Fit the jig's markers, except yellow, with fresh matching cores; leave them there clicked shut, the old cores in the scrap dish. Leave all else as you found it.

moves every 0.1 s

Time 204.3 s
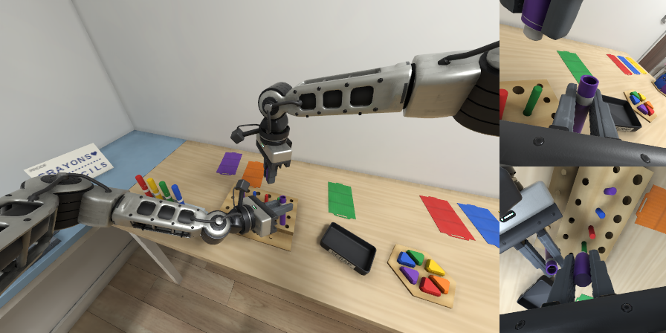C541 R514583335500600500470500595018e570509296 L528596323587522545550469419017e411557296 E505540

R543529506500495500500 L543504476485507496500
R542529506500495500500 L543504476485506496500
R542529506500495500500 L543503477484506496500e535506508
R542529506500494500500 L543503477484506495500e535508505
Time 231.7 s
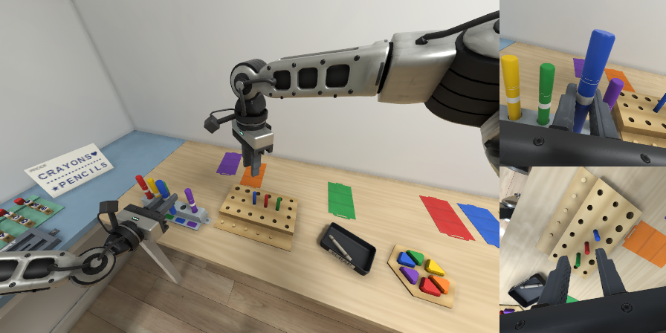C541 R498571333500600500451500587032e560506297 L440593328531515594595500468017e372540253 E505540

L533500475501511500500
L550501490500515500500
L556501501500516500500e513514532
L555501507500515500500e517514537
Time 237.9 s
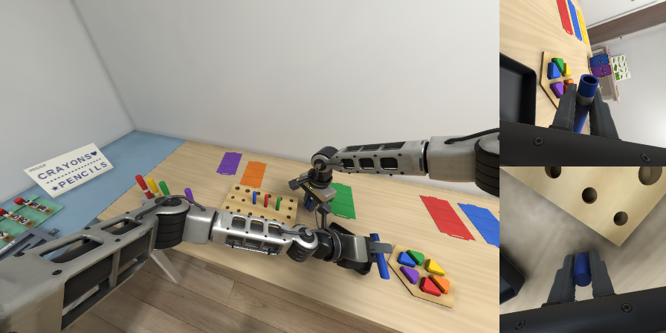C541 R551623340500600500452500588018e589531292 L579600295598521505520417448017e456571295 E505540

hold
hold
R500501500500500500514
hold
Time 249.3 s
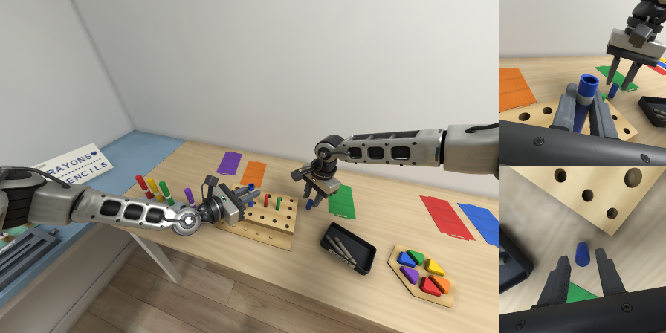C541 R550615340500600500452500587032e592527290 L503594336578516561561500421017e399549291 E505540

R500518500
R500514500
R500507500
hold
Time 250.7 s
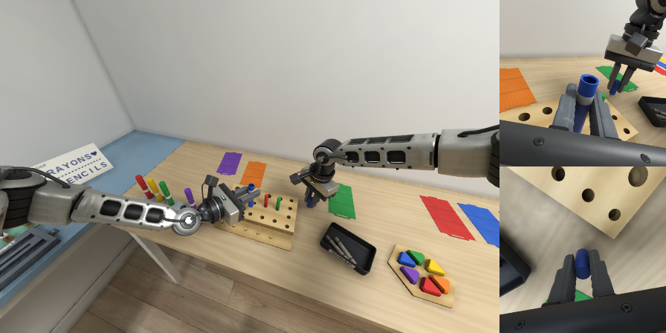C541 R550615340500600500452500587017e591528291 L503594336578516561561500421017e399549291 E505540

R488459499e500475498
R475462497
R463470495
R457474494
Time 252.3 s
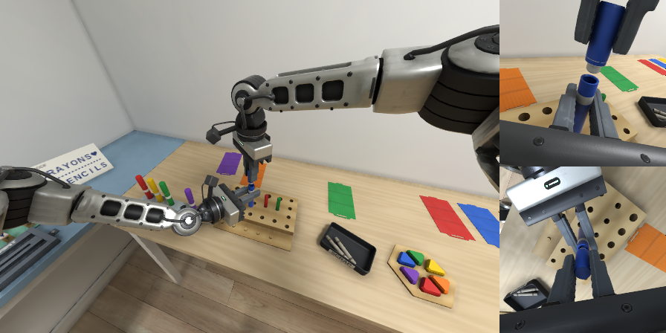C541 R498578333500600500452500587017e560509297 L503594336578516561561500421017e399549291 E505540

hold
R500501501
R500502500
R500502500501500499500
R501503500
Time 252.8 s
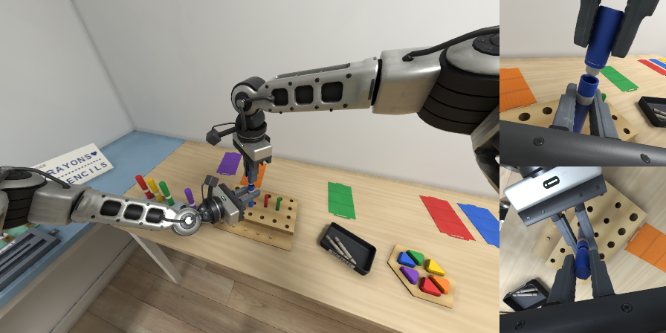C541 R498578333500600501452500587017e560509297 L503594336578516561561500421017e399549291 E505540

R500505500
R500508500
R500508500
R500508500
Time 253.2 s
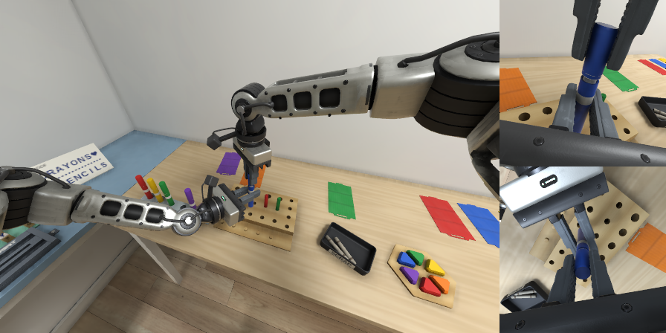C541 R498581333501600501452499587017e559510298 L503594336578516561561500421017e399549291 E505540

R500508500 L500498500
R500508500 L500495500501500499500
R501510500 L501491500
R501514500 L501488500502500498500
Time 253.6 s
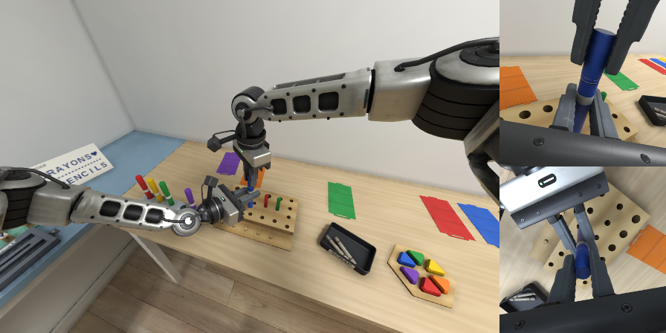C541 R498583333500600501452499587017e559511298 L502595336578517561562499421017e398549291 E505540

R501514500
R502512500
R502507500 L503489501502500499500
R502502500 L503493501
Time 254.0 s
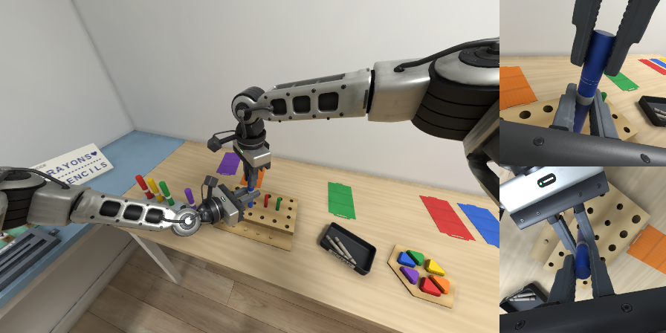C541 R498582333500600501452500588017e559511298 L502595336578516561562500421017e398549291 E505540

R501499500 L502496500501501500500
R500496500 L500500500
hold
hold
hold
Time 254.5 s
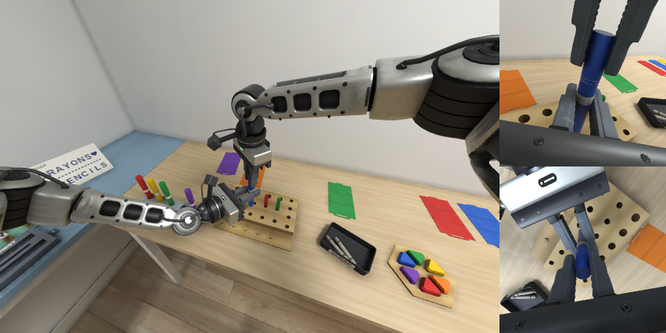C541 R498582333501600501452500588017e559510298 L503594336578515561561500421017e398550291 E505540

R500498500 L500503500
R500498500500500500514
hold
hold
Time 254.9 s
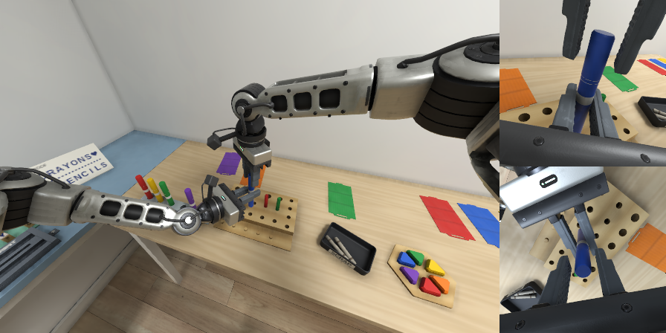C541 R498581333500600501452499588031e559510298 L503594336578516560561500421017e399550291 E505540

hold
R500499500
R500494500
R500487500
R500480500
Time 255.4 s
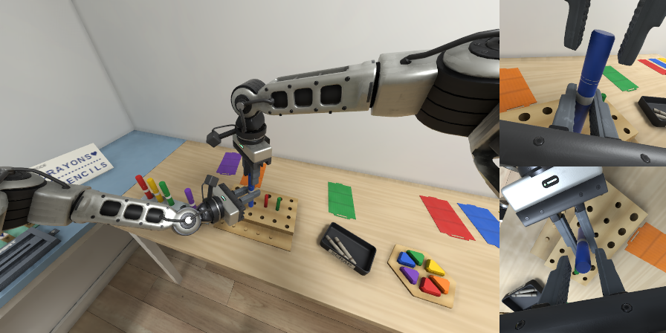C541 R498578333500600501452500588031e560509297 L503594336578516560561500421017e399550291 E505540

R500477500 L498500499500499500500
R500483500 L488500494500497500500
R500491500499499500500 L476500488500494500500
R500496500 L465500483500492500500
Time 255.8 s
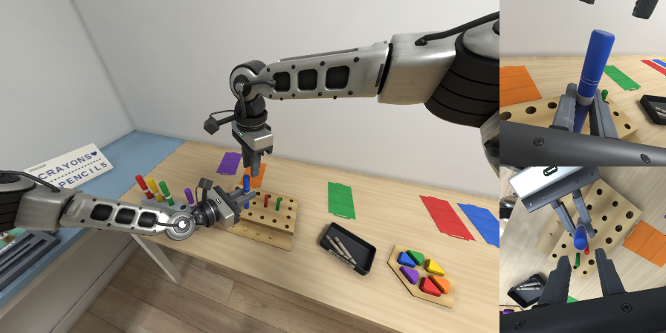C541 R498571333500600500451500587031e560506297 L497594334575516564565500424017e395549288 E505540

L457500480500490500500e472495473
L452499482500488500500e472493470
L450500484500487500500e473493467
L449500487500487500500e474491465
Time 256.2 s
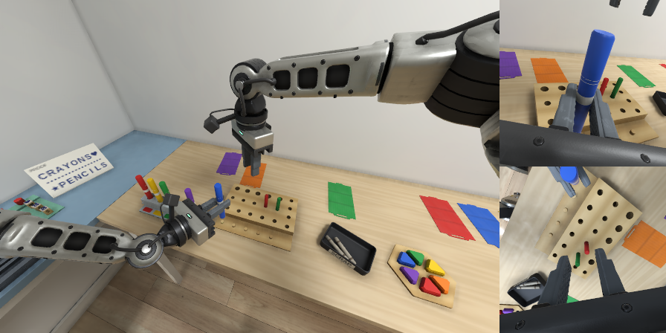C541 R498571333500600500451500587031e560506297 L477594326563517576577500436017e382547274 E505540

L449499489500487500500
L448500490500487500500
L448500492500486500500
L447500497500485500500
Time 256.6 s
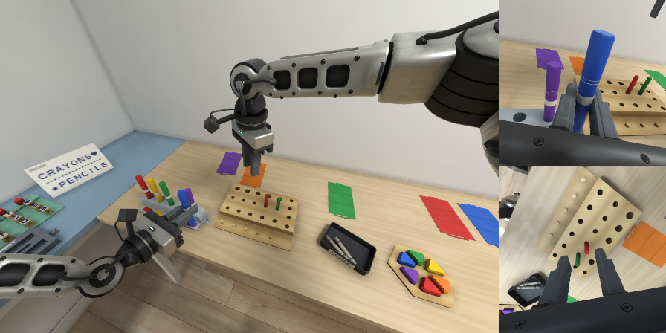C541 R498571333500600500451500587031e560506297 L455594321547517587588500453017e373542258 E505540

L450499505500485500500
L465500520500489500500
L484500533500492500500
L500500540
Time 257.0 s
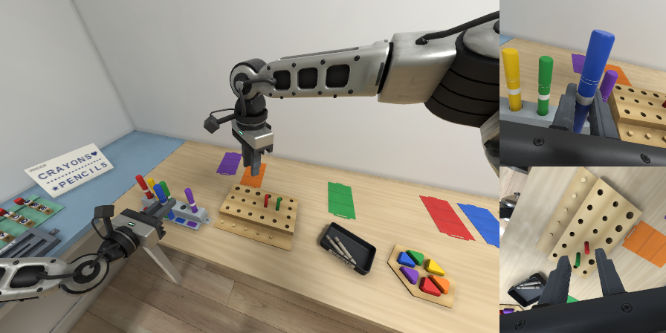C541 R498571333500600500451500587031e560506297 L440594328531517594595500468017e372539254 E505540

L508501538e510505528
L508506525
L504510511
R500500500 L501508503
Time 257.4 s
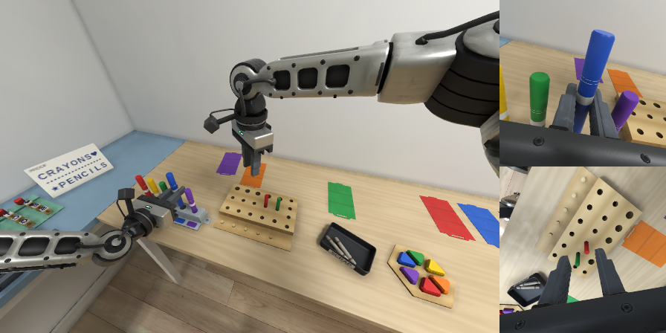C541 R498571333500600500451500587031e560506296 L442596340530517594595500469017e375542263 E505540

hold
hold
hold
L500502499
L500503499
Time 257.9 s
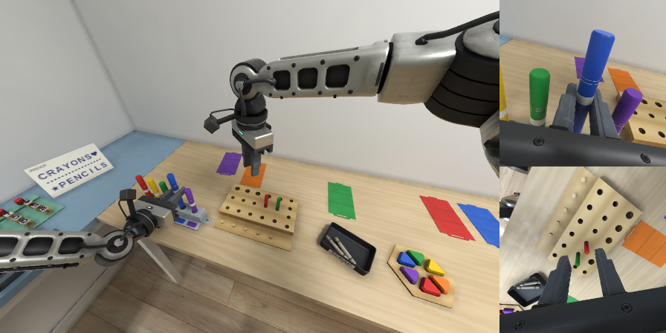C541 R498571333500600500451500587031e560506297 L442597340530517594595500469017e376542263 E505540

L501504500501500499500
L501506501502500499500
L500510500
L500515500
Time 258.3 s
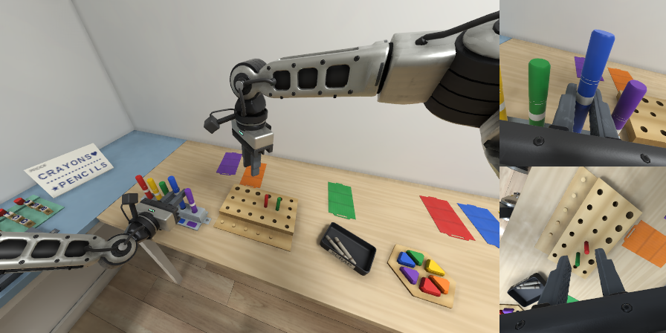C541 R498571333500600500451500587031e560506296 L442600340530515594595500469017e377544265 E505540

L500517500
L500517500
L500514500
L500511499
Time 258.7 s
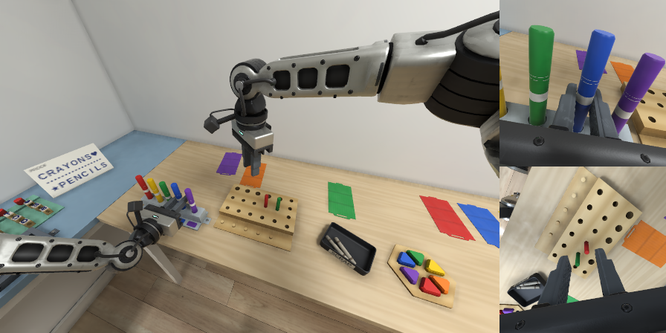C541 R498571333500600500451500587031e560506297 L442607340530515594595500469017e379548268 E505540

L500509500499500500500
L500508500498500501500
L500512499497500501500
L500515499
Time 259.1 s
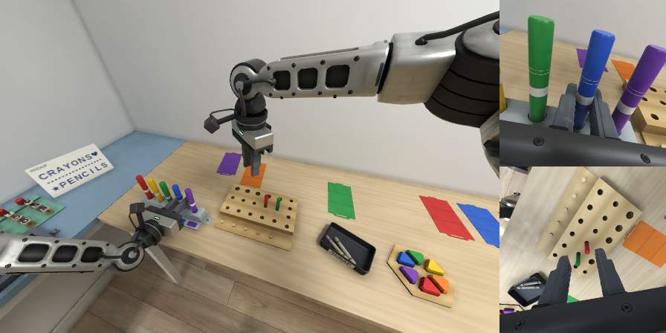C540 R498571333500600500451500587031e560506297 L442608341530515594595500470017e379549269 E505540

L500515499496500501500
L500514499496500501500
L500510499
L500506499498500500500
